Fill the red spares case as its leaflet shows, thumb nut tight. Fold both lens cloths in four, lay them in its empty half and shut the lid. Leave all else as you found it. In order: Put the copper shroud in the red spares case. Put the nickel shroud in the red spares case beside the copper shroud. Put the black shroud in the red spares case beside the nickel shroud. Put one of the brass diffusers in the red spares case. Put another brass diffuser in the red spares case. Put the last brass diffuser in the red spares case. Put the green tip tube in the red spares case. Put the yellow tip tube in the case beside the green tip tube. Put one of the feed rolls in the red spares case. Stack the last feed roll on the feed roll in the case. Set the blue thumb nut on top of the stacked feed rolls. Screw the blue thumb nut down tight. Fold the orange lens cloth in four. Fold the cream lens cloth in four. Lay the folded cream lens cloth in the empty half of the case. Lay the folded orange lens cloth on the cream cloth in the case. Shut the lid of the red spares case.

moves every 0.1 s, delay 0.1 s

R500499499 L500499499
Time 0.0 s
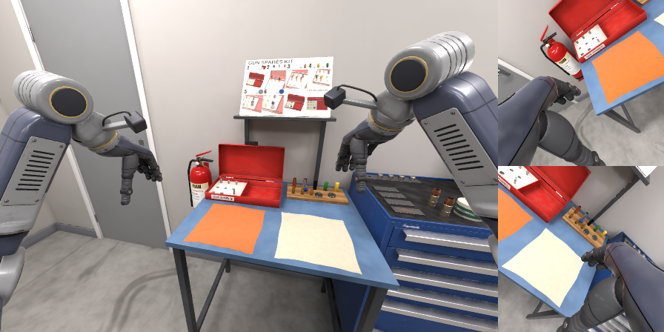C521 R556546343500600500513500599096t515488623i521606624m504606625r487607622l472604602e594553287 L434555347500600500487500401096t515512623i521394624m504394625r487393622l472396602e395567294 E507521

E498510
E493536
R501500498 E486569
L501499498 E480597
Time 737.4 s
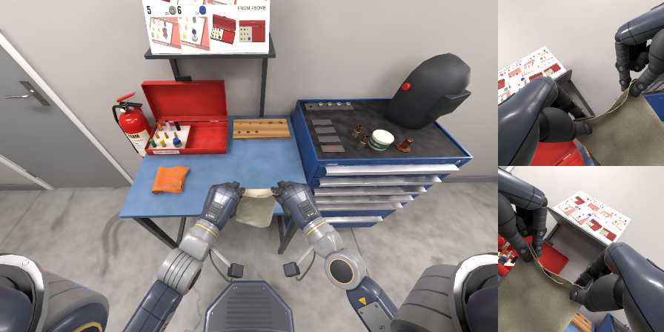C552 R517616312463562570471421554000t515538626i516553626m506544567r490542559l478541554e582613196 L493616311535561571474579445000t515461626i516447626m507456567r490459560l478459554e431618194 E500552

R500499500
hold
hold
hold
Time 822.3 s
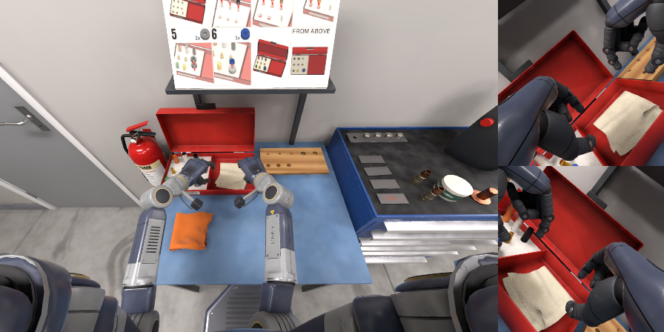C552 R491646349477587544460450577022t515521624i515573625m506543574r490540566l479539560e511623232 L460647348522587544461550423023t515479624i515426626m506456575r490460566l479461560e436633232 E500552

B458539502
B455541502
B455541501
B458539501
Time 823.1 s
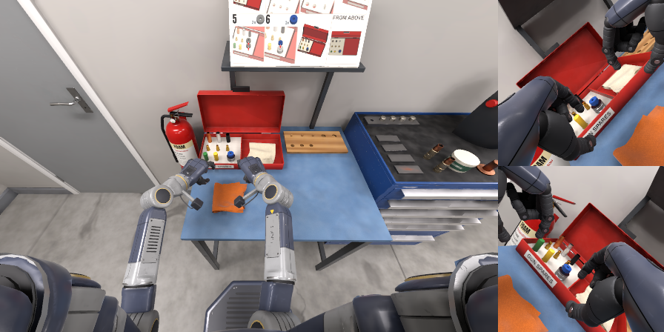C552 R492646351477586545460450577022t515521624i515573625m506543574r490540566l479539560e514623235 L461646349523586545461550423023t515479624i515426626m506456575r490460566l479461560e439634235 E500552

hold
hold
hold
hold
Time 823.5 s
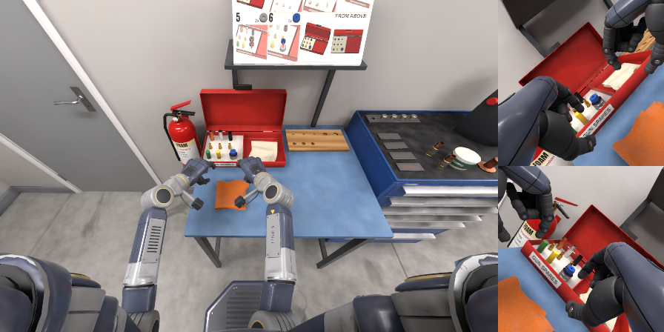C552 R492646351477586545460450577022t515521624i515573625m506543574r490540566l479539560e512623232 L461647349523587545461550423023t515479624i515426626m506456575r490460566l479461560e436634232 E500552

hold
hold
hold
hold
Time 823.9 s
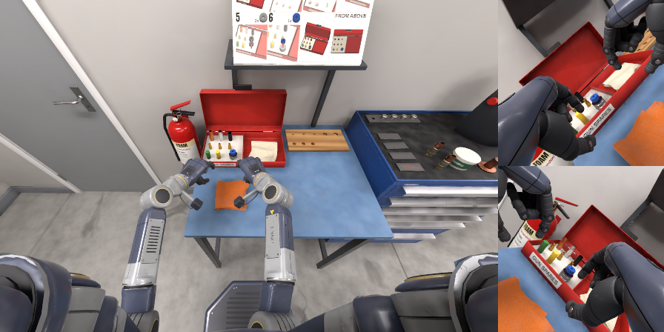C552 R492646351477586545460450577022t515521624i515573625m506543574r490540566l479539560e512623233 L460646349523586545461550423023t515479624i515426626m506456575r490460566l479461560e437634233 E500552

hold
hold
hold
L501498498
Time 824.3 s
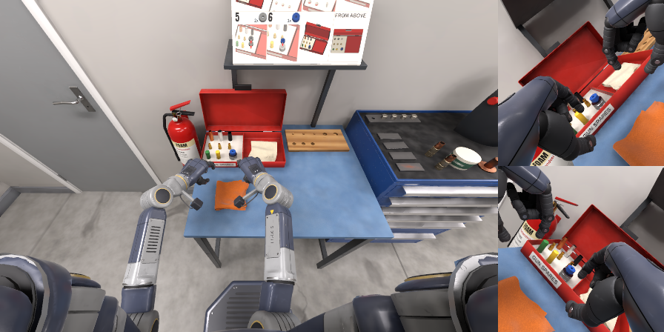C552 R492646350477586545460450577022t515521624i515573625m506543574r490540566l479539560e511623232 L460647349523587545461550423023t515479624i515426626m506456575r490460566l479461560e436634232 E500552

L503498498499500499500e502500502
L504498499e503501504
L504498499498500499500e503501504
L505498499497500499500e503500504
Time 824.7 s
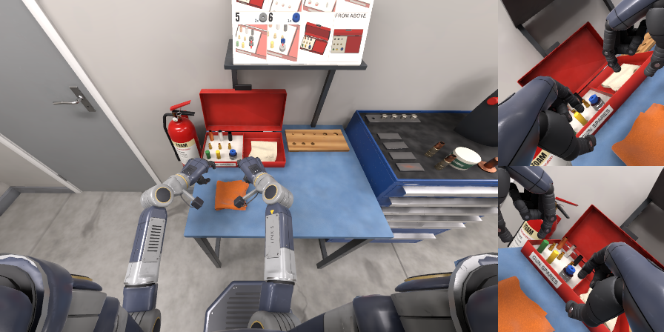C552 R492646350477586545460450577022t515521624i515573625m506543574r490540566l479539560e512623232 L461646349524587543461549422023t515479624i515426626m506456575r490460566l479461560e437634233 E500552

L506498498497500499500e503500504
L506499497497500499500e504501504
L506499496496500498500e505501504
L507501495495500498500e506500503
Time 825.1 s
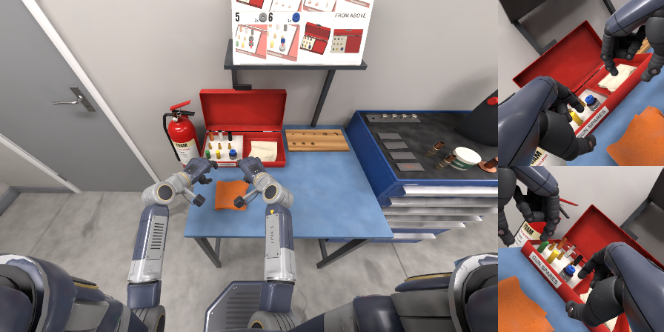C552 R492646350477586545460450577022t515521624i515573625m506543574r490540566l479539560e512623232 L464646348526589538462546419023t515479624i515426626m506456575r490460566l479461560e440634235 E500552

L507502494494500498500e506500502
L506504493494500498500e506501502
L506505491493499498500e506501501
L506507490492499498500e506500499
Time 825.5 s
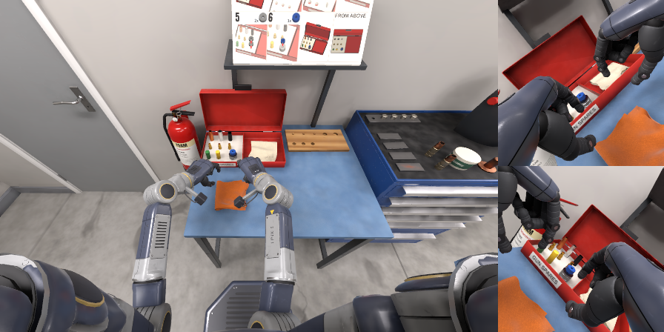C552 R492646350477586545460450577022t515521624i515573625m506543574r490540566l479539560e512623232 L466647346528591531464540416023t515479624i515426626m506456575r490460566l479461560e442634235 E500552

L506508489492499499500e506500499
L504510487492499499500
L503510486492499499500
L501510486491498499500
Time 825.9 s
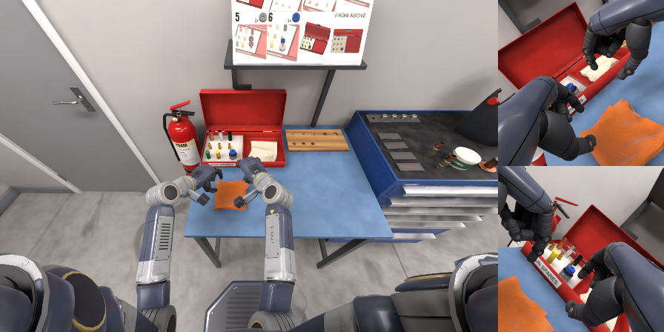C552 R492646350477586545460450577022t515521624i515573625m506543574r490540566l479539560e512623232 L468651340530593520466530411023t515479624i515426626m506456575r490460566l479461560e445634234 E500552

L501510486491498500500
L500510487492499500500
L500510487493499500500
L499509488493498501500
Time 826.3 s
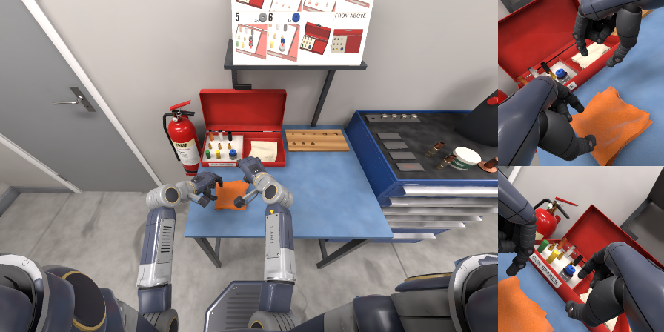C552 R492646350477586545460450577022t515521624i515573625m506543574r490540566l479539560e512623232 L468656335530595509469519407023t515479624i515426626m506456575r490460566l479461560e447634233 E500552

L498508489494499501500
L498506491495499501500e497500498
L499505492496499501500e496500498
L500504493497499501500
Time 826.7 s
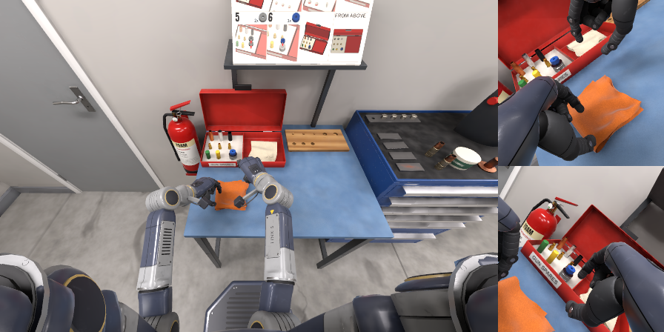C552 R492646350477586545460450577022t515521624i515573625m506543574r490540566l479539560e512623232 L467659330529596502470511405023t515479624i515426626m506456575r490460566l479461560e448634231 E500552

L499503495
L500501497499500500500
L500499499
hold
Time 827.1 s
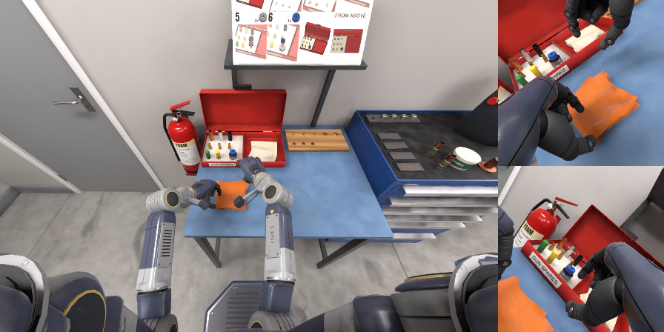C552 R492646350477586545460450577022t515521624i515573625m506543574r490540566l479539560e512623232 L467661329529596500471509405023t515479624i515426626m506456575r490460566l479461560e447634230 E500552

hold
hold
R501498499
R501496501502500500500
R501491504504500501500
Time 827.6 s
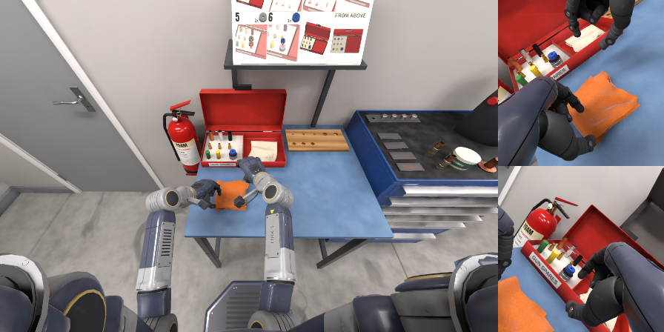C552 R492645351477586545460450577022t515521624i515573625m506543574r490540566l479539560e511623232 L467661329529596500471509405023t515479624i515426626m506456575r490460566l479461560e447634231 E500552

R501486506506499501500
R501480509509499501500
R502476511511499502500
R502472511512499503500
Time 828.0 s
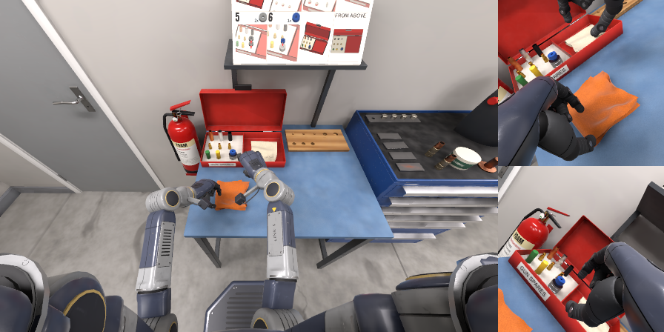C552 R492638355475581554460441570022t515521624i515573625m506543574r490540566l479539560e513624234 L467661329529596500471509405023t515479624i515426626m506456575r490460566l479461560e447634231 E500552

R502467511514500503500
R503464511515500503500
R504463509516500503500
R505463507517500503500
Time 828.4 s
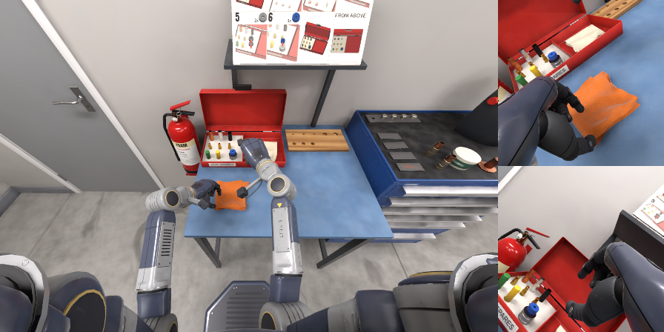C552 R493623361472567569462426556022t515521624i515573625m506543574r490540566l479539560e518627237 L467661329529596500471509405023t515479624i515426626m506456575r490460566l479461560e447634230 E500552

R504463504516500504500
R505464501515500504500e522508506
R506467498514501505500e526508505
R507472496513502505500e526508503
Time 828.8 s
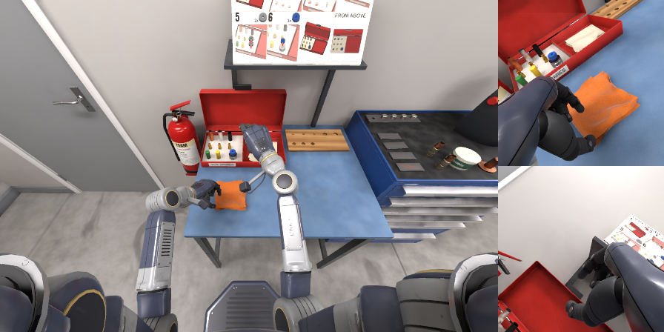C552 R495607363469548582467414538022t515521624i515573625m506543574r490540566l479539560e526630240 L467661329529596500471509405023t515479624i515426626m506456575r490460566l479461560e447634230 E500552

R507478495510502505500e525507502
R508485493507502506500e525506500
R509491493504503507500e524504498
R512497496501505507500e520503498
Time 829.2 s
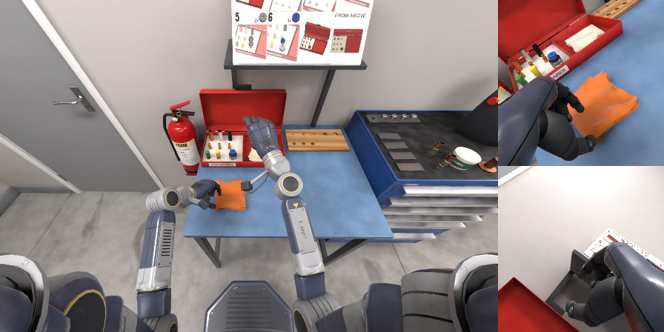C552 R498599361469534589475407527022t515521624i515573625m506543574r490540566l479539560e537633240 L467661329529596500471508405023t515479624i515426626m506456575r490460566l479461560e447634230 E500552

R517502501497508508500e515502499
R521510505492510509500e512501500
R520519506488511508500e510501500
R516528504485510507500e509501499
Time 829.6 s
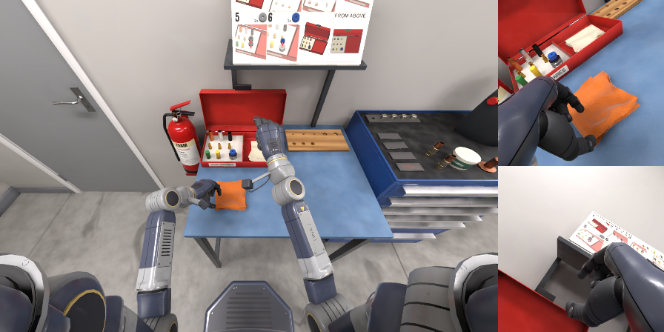C552 R506602363476538589491407537022t515521624i515573625m506543574r490540566l479539560e545634239 L467661329529596500471509405023t515479624i515426626m506456575r490460566l479461560e447634231 E500552

R512535500482507505500
R507541495480505504500
R502545491478503503500
R498547488477501501500
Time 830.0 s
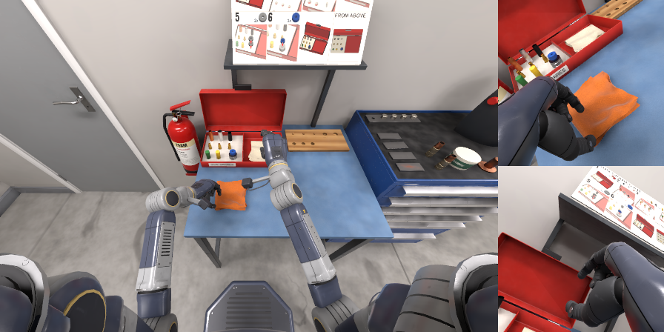C552 R510619362481560578502421561022t515521624i515573625m506543574r490540566l479539560e548634238 L467661329529596500471509405023t515479624i515426626m506456575r490460566l479461560e447634230 E500552

R494547485476498500500
R491545481476496500500e505500502
R488541477476494500500
R487538474477493500500
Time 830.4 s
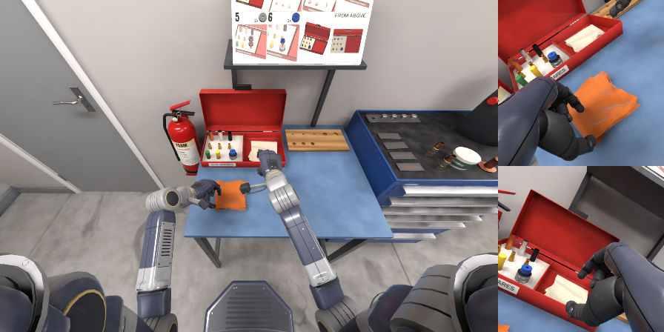C552 R507640355479583552500447585022t515521624i515573625m506543574r490540566l479539560e550634237 L467661329529596500471509405023t515479624i515426626m506456575r490460566l479461560e447634230 E500552

R483531471480491500500
R484526472482490500500
R485521473484490500500
R487516475487490500500
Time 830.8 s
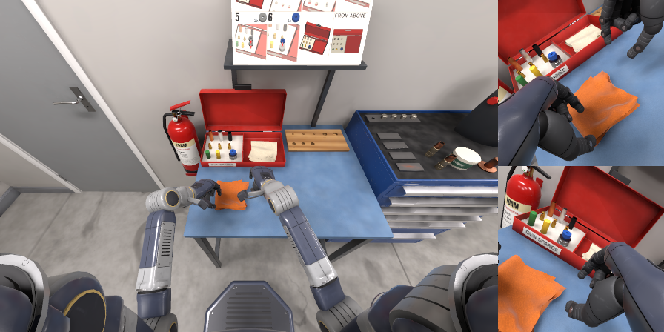C552 R500654341474594522487474596022t515521624i515573625m506543574r490540566l479539560e551634237 L467661329529596500471509405023t515479624i515426626m506456575r490460566l479461560e447634231 E500552

R489513477489491501500
R491510481491493501500
R493506485493494501500e503500503
R495503489495495500500
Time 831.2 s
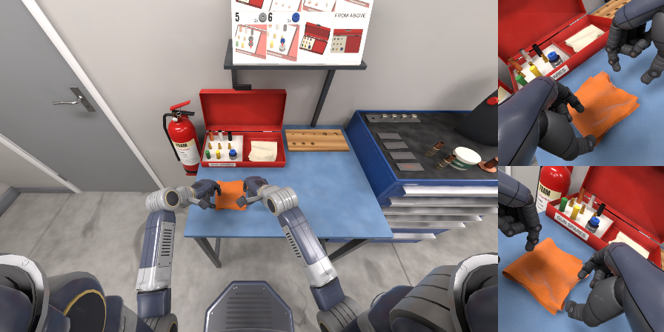C552 R495660332472596504475489596022t515521624i515573625m506543574r490540566l479539560e551634237 L467661329529596500471508405023t515479624i515426626m506456575r490460566l479461560e447634231 E500552

R498502494
hold
hold
hold
R498505499501500501500 L501506499
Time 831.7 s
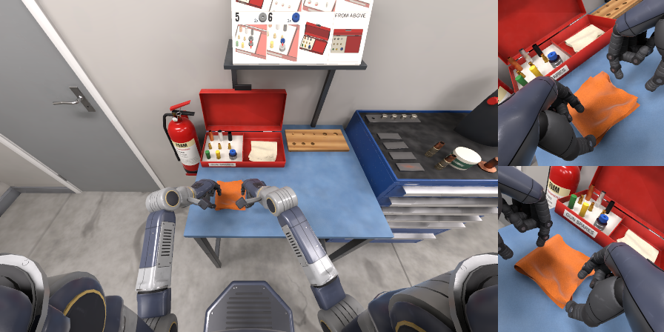C552 R494661329472596500472492596022t515521624i515573625m506543574r490540566l479539560e552634238 L467661329529596500471509405023t515479624i515426626m506456575r490460566l479461560e447634231 E500552

R496511500 L502512499501499500500
R495515500501500501500 L503514498
R495514500502501501500 L503514499502500500500
R495514499 L503514499
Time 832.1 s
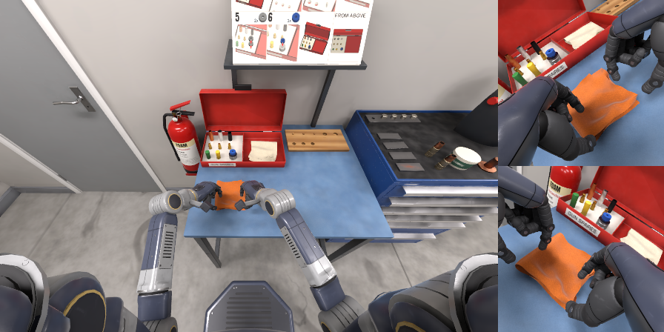C552 R493665330471596501472490596022t515521624i515573625m506543574r490540566l479539560e552634237 L467665329529596501472509405023t515479624i515426626m506456575r490460566l479461560e447634229 E500552

R495513500 L502514499501500500500
R498511500501500500500 L501511499501499500500
R500508500 L501509499
R501507499 L501507499
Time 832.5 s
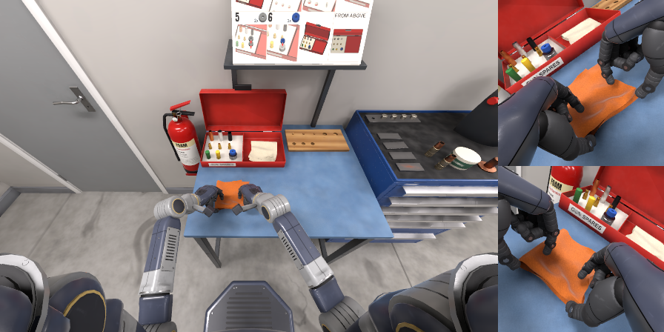C552 R491670330470595503473489596022t515521624i515573625m506543574r490540566l479539560e553634237 L468671329529596502472511405023t515479624i515426626m506456575r490460566l479461560e448634227 E500552

R500507499 L500507499
R500507499 L500507499
R500507499 L500506499
L500504499
